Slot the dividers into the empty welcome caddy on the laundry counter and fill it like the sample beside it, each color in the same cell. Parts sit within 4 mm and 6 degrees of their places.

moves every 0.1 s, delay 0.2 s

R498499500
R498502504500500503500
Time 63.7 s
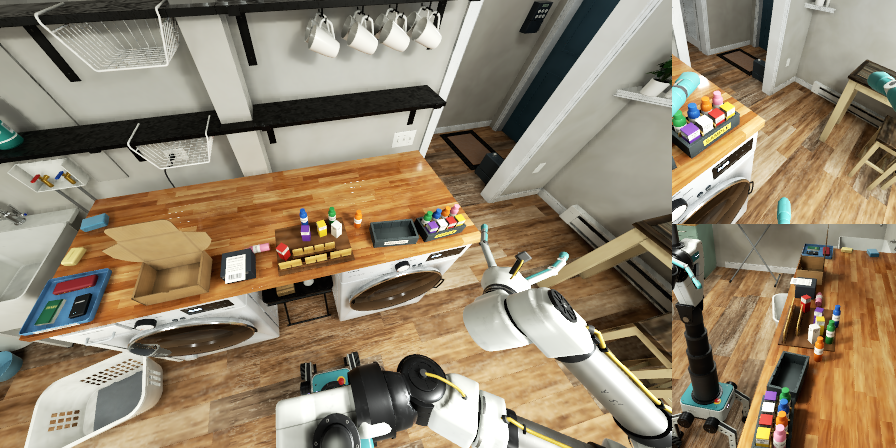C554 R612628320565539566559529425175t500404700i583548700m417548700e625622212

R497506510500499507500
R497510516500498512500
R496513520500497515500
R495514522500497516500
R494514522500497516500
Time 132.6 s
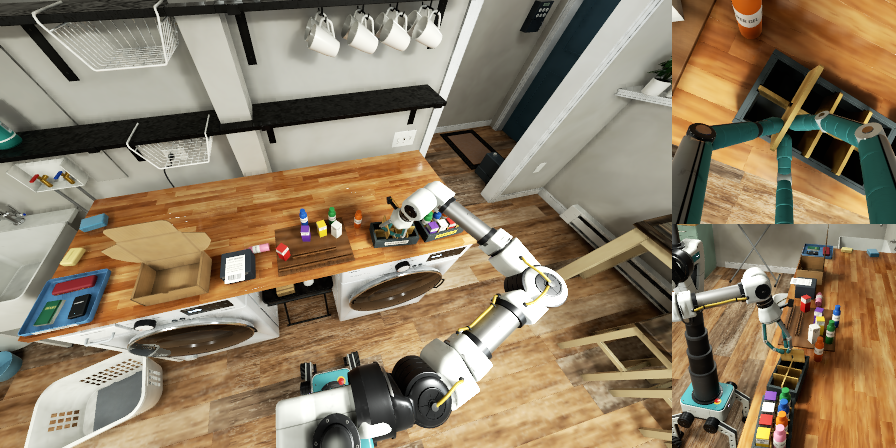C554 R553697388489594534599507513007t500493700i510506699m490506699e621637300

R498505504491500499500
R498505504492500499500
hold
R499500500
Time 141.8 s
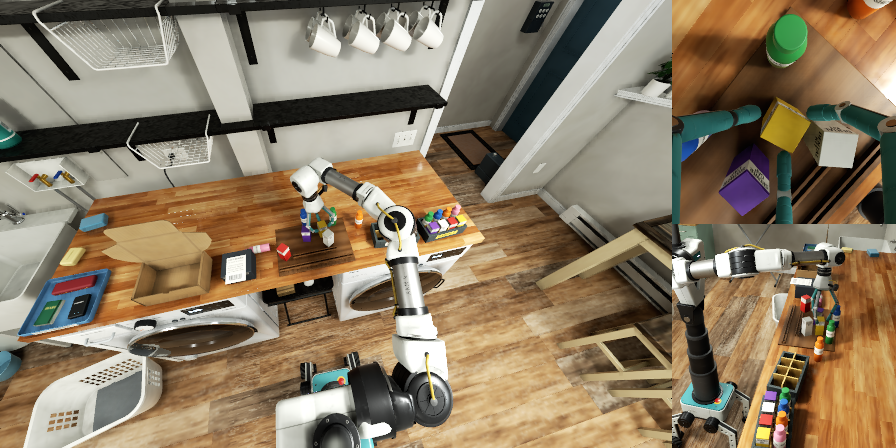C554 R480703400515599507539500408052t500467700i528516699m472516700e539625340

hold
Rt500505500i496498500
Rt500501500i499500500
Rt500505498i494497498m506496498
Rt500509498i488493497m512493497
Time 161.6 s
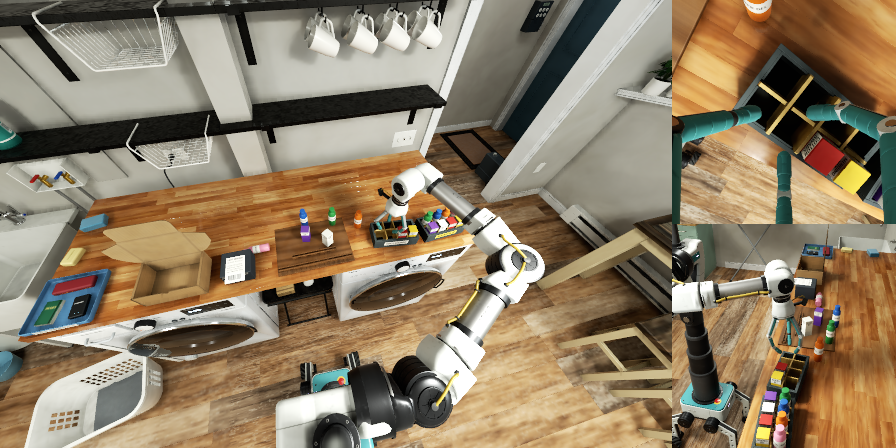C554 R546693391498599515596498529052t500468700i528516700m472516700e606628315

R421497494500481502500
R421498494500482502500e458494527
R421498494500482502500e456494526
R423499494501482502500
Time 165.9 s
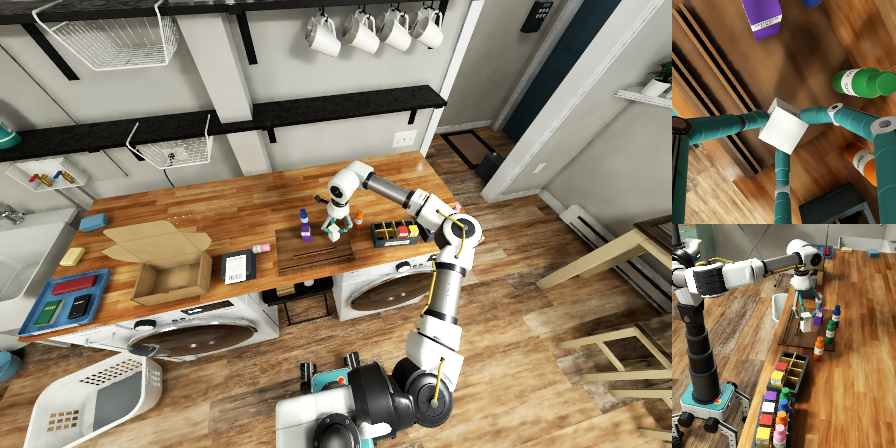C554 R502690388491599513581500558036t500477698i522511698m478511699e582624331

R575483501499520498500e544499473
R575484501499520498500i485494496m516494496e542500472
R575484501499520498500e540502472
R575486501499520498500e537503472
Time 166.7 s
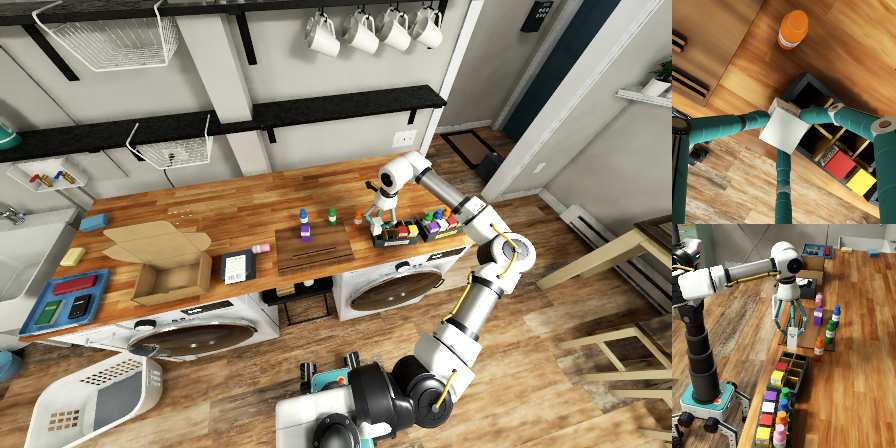C554 R547682390499599514598498521036t500478698i522512699m478512699e605624315

R531493500500509499500
R518495499
R509497499
hold
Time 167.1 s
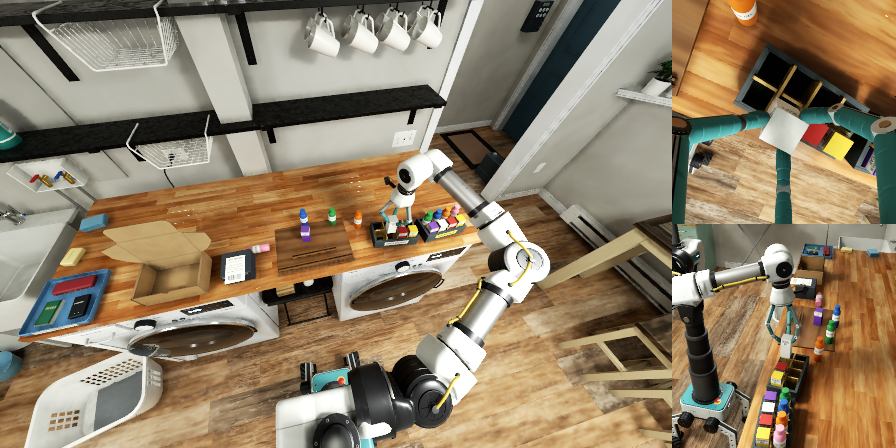C554 R557680390501599514599498511036t500478698i522512699m478512699e609625311

hold
hold
hold
R499505499
R499512499501500500500
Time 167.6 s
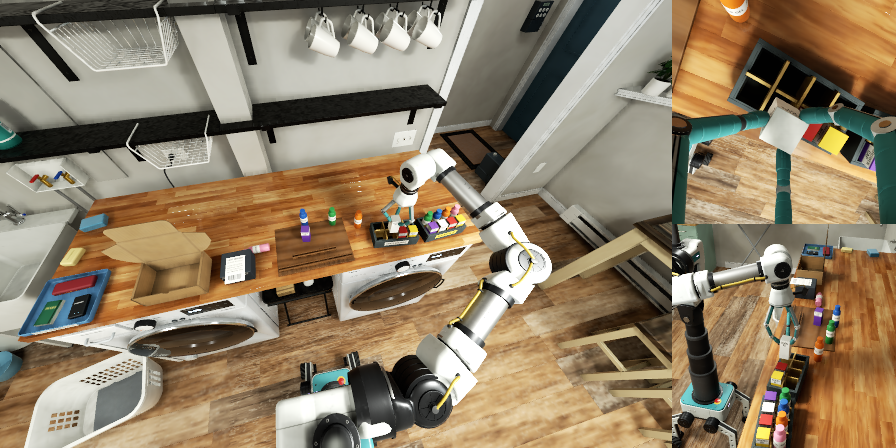C554 R558680390501599514599497511036t500478698i522512699m478512699e609625311

R499521499
R499527499
R499531499e507512497
R499534498e507512497
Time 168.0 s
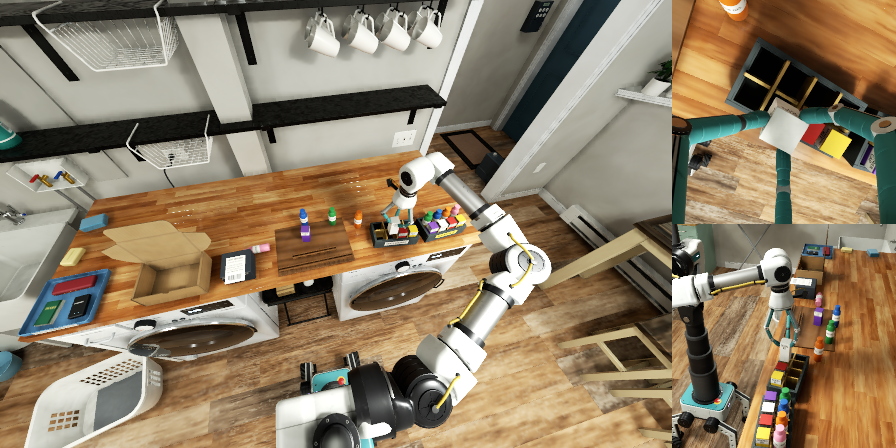C554 R558686390501599514599497511036t500478698i522512699m478512699e610628311

R499535499e506512498
R499535498t500507498i484495496m517494495
R499529499
R499522498
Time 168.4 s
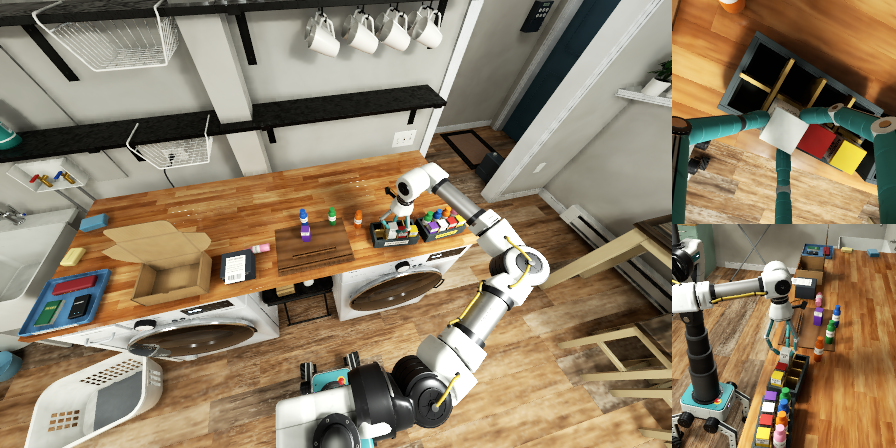C554 R558696391501599514599497511036t500478698i522512699m478512699e612631310

R499512498501500501500
hold
R499501498
hold
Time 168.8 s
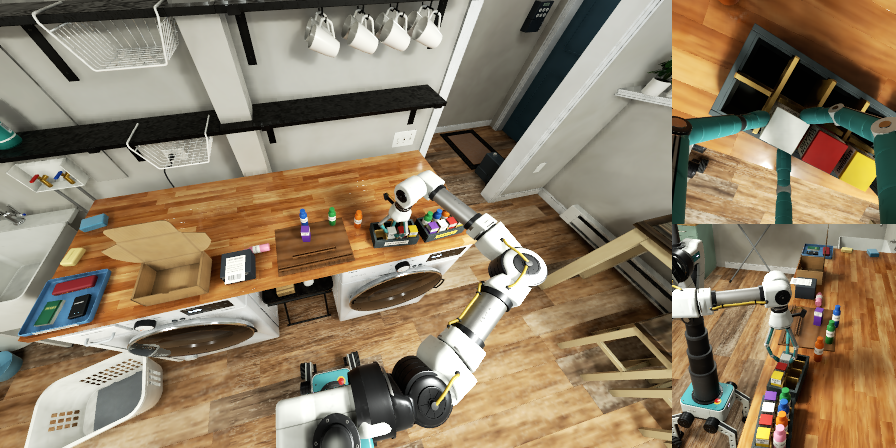C554 R558702390501599515599498511036t500478698i522512699m478512699e613633310

hold
Rt500503499i492497498m508497498
Rt500499500i500500501m500499500
Ri501500500m499500500
Rt500498500i501501500m499501500
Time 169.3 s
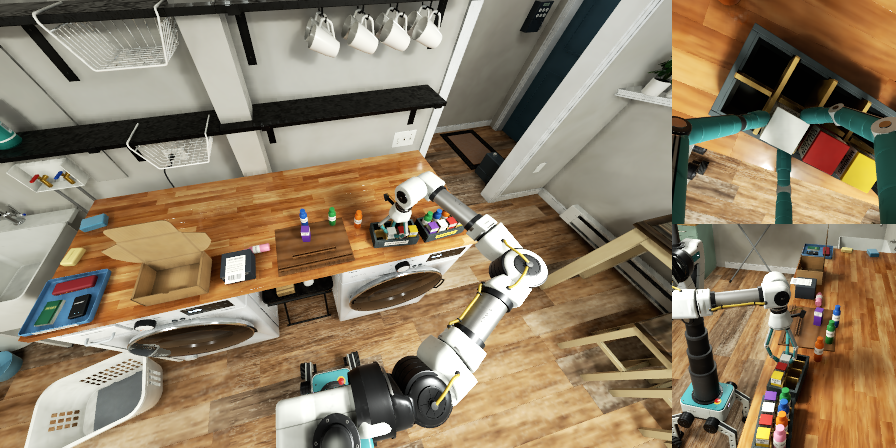C554 R558702390500599515599498511037t500477698i523512699m477513699e613633310

Rt500498500i501501499m499501500
Rt500497500i502502500m498502500
Rt500495501i504502500m496502500
Rt500494501i503502500m497502500
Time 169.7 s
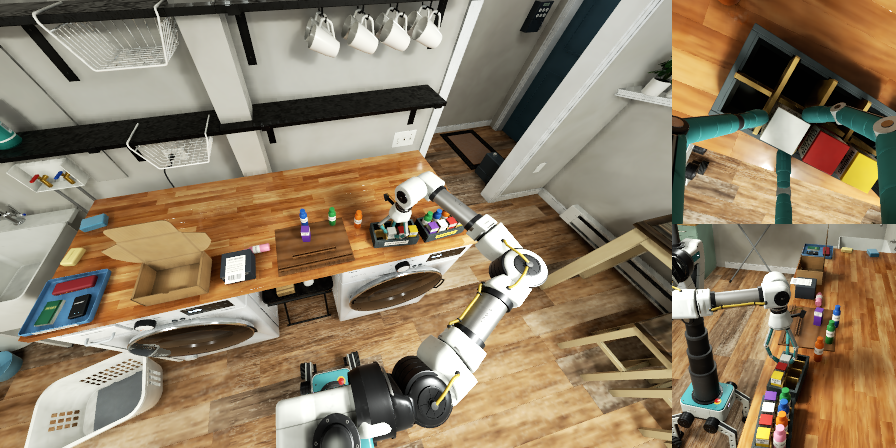C554 R558702390500599515599498511043t500474698i525514699m475514699e613633310

Rt500495501
Ri501501500
R499495499
R499488499
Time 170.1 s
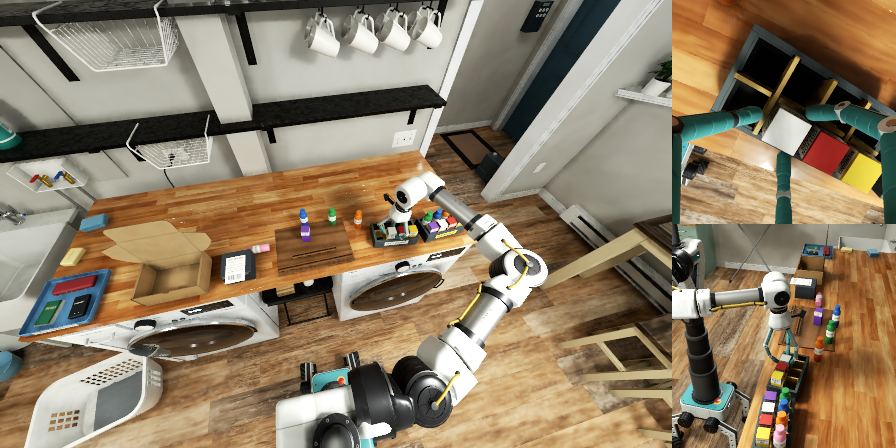C554 R558702390500599515599498511051t500469699i528516699m472516699e613633310

R494481499
R486475499500501500500
R470475499t500499500
R450480500500502500500e474485521
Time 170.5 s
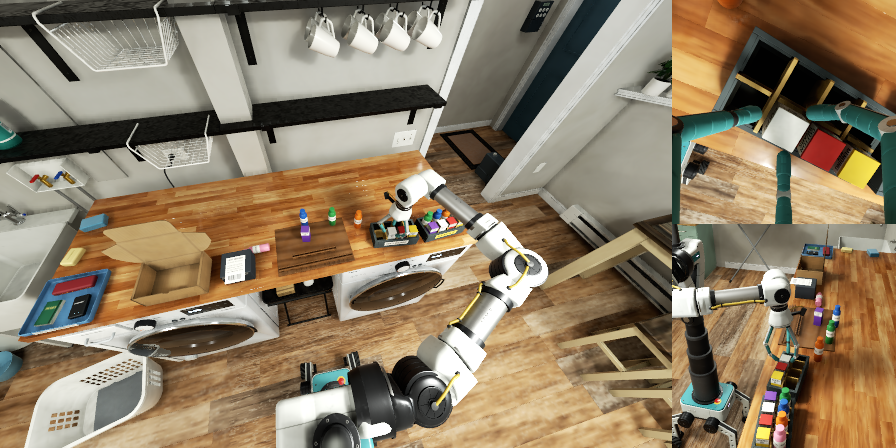C554 R556697391500599515599498510051t500468699i528516699m472516699e612632311

R434487500500502500500e465483527
R423493501501502500500
R419495501501502500500
R419497501501502501500
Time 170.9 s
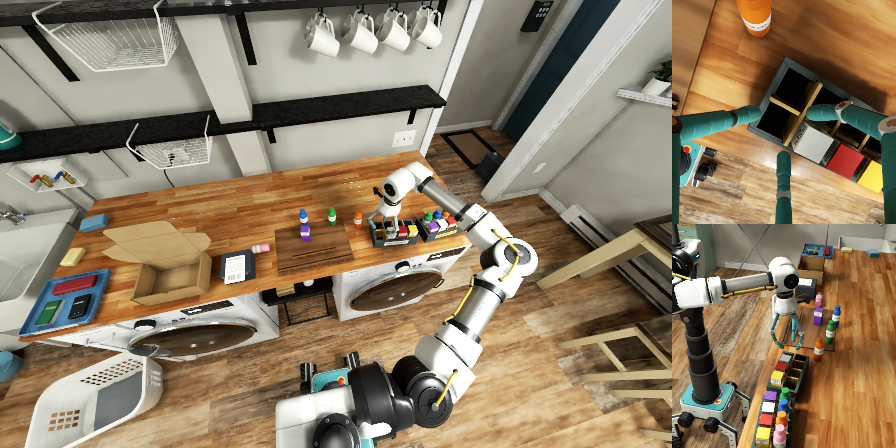C554 R540693391501599515600498509052t500468699i528516699m472516699e602626318

R419497500501502501500
R419497500501502501500e446490528
R418497500501503501500e442490526
R418497500
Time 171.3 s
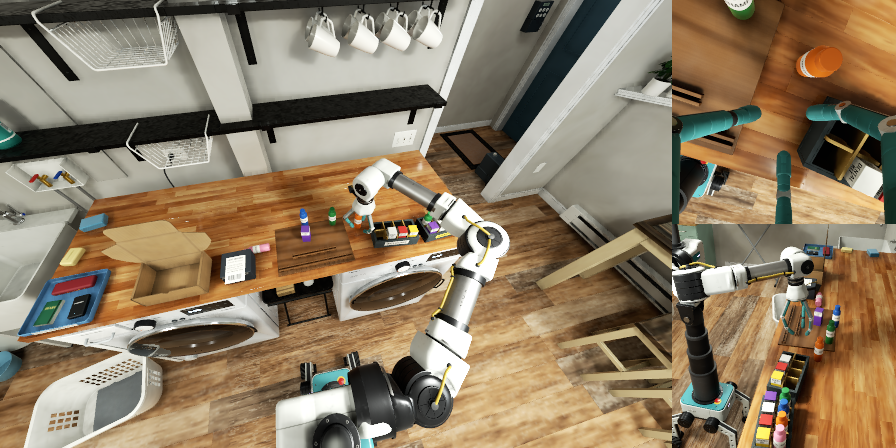C554 R516693392501599516600498507052t500468699i528516699m472516699e587623328

R418498500501502501500
R418498500501502501500
R420499500501502501500
R422500500501502501500
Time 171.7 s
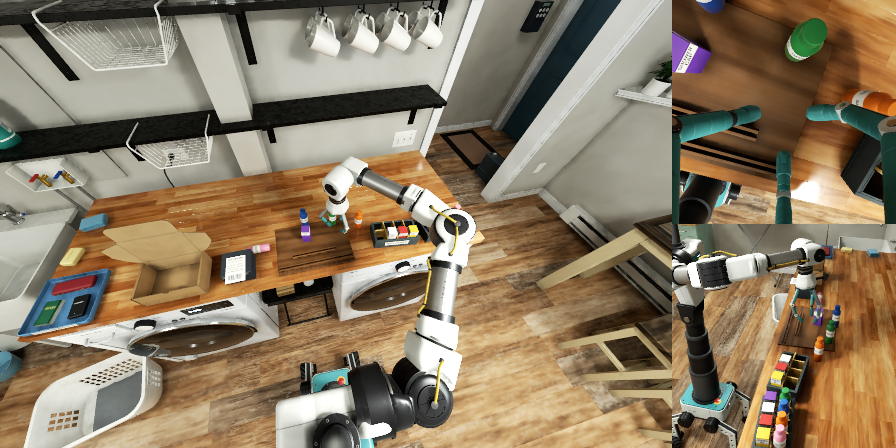C554 R489692393501599516600499504052t500468699i528516699m472516699e568620335

R429501500501502501500
R439503500501502501500
R453504500
R467505499
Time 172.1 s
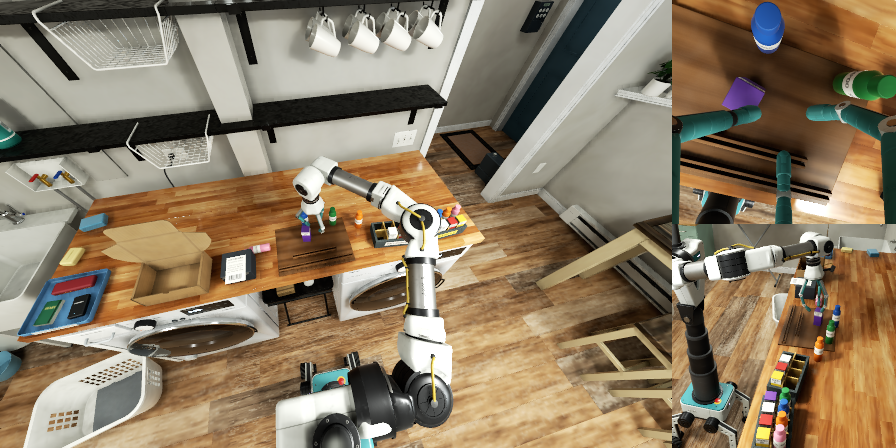C554 R471693393501599516600499502052t500468699i528516699m472516699e549621339

R480505498e484501500
R490503498501500501500e492499500
Re498499500
hold
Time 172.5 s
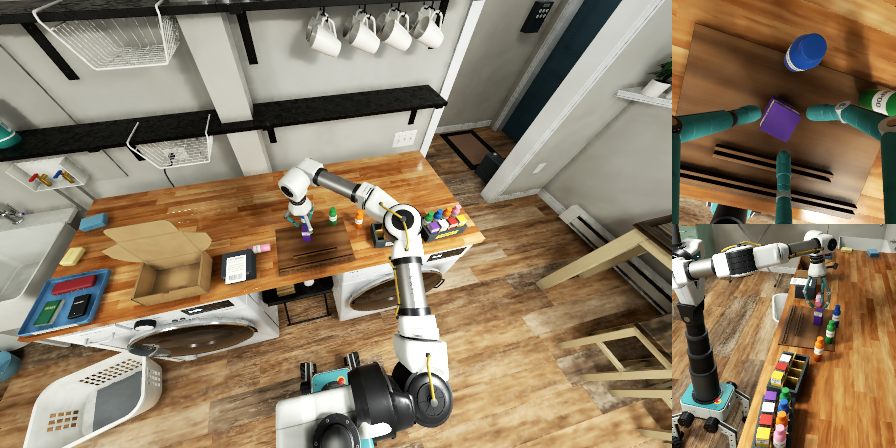C554 R463694393500599517600500501052t500468699i528516699m472516699e542622339

R499499499
hold
hold
R499504498
R500509497
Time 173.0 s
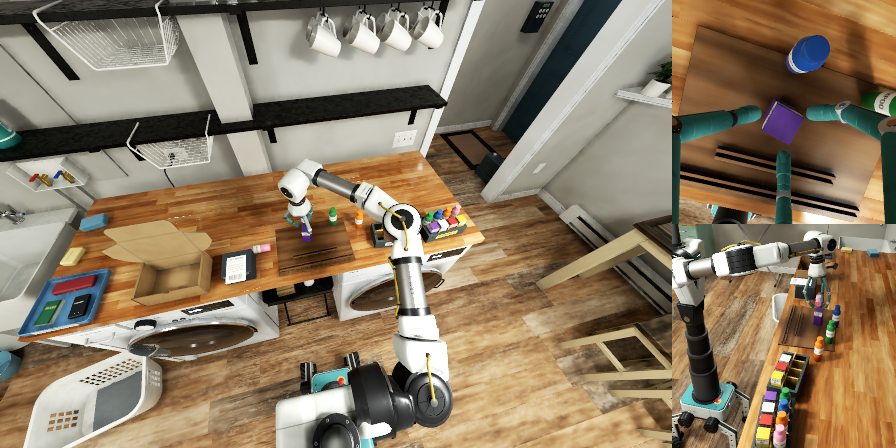C554 R462695394500598517600500501052t500468699i528516699m472516699e542622339

R500515497501500500500
R500518498
R500517499
R499515499
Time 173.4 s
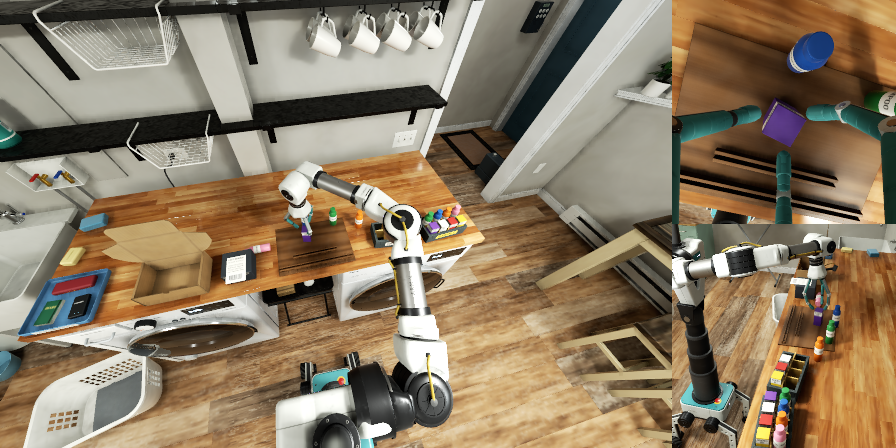C554 R463698393500598518600500501052t500468699i528516699m472516699e542623339

R499510499
hold
hold
hold
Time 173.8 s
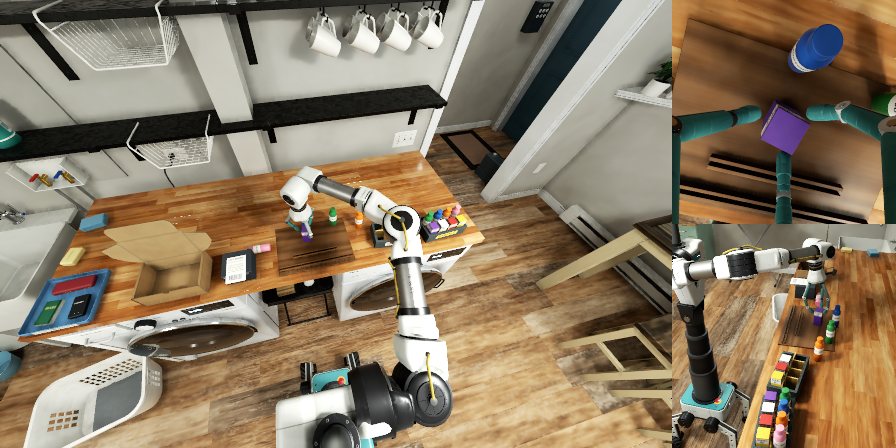C554 R462702393499598518600500501052t500468699i528516699m472516699e542625340

hold
Rt500504500i496498500m504498500
hold
Rt500504500m504498500
Rt500504500i497498500m504498500
Ri497498500
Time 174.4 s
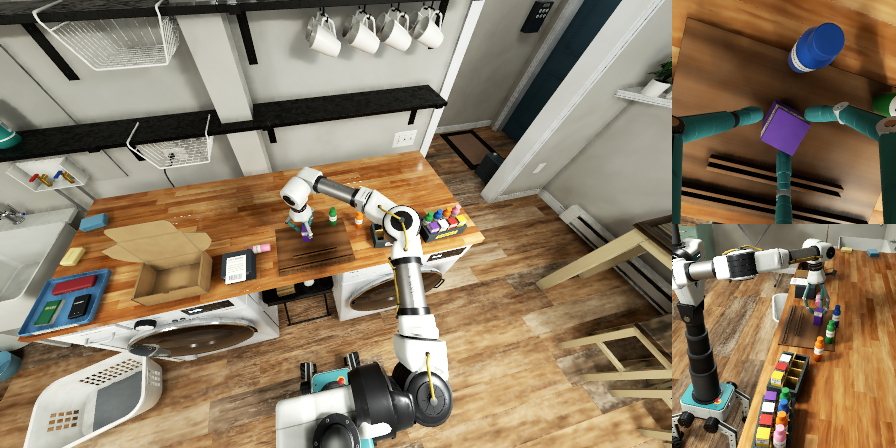C554 R462703394499598518600500501044t500471699i524514699m475514699e542625340

Rt500501500i497498499m504498499
Rt500504499i491496498m509495498
Rt500509498i486493496m514492496
Rt500509497i485493495m515492495
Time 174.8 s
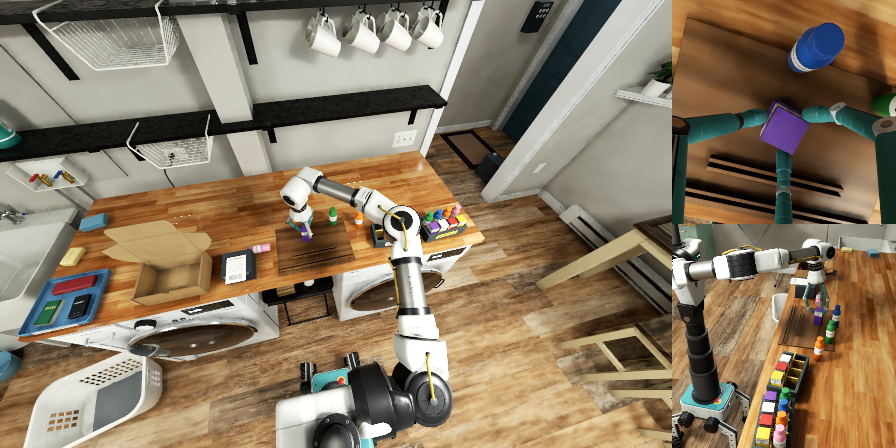C554 R463703394499598518600500501040t500474699i524512699m477513699e542625340

Ri486493496
R499495498m515494495
R499489498i486494496
R507482498
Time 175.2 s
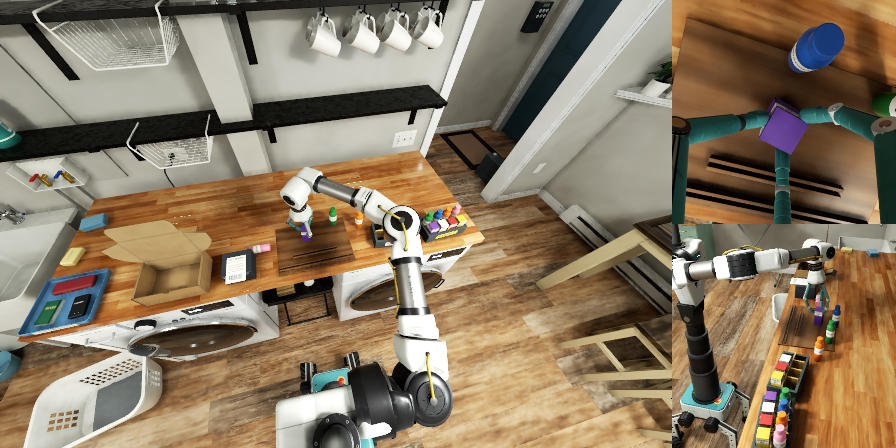C554 R463703393500598518600500501036t500477698i522511698m478511699e542625340

R521477497
R539475497499499499500
R556476496499498499500
R568479495498497499500
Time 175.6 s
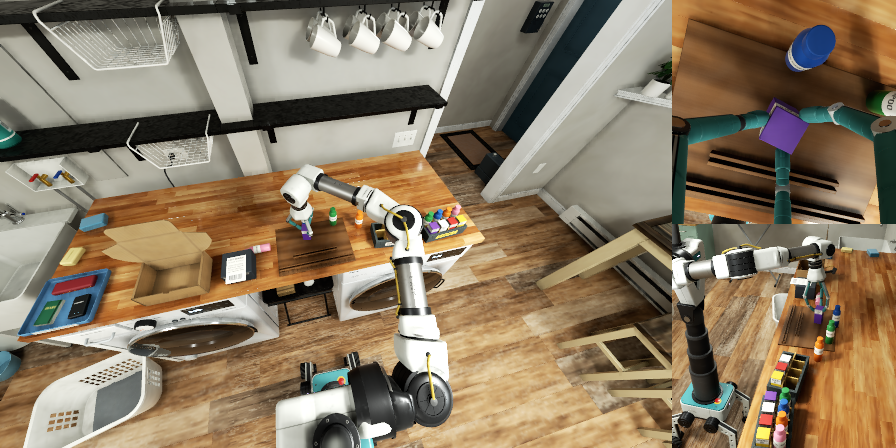C554 R466698393500598518600500501036t500477698i522511698m478511699e547622339

R574482495
R576483495498497499500
R576484495e563497480
R576484494499498498500
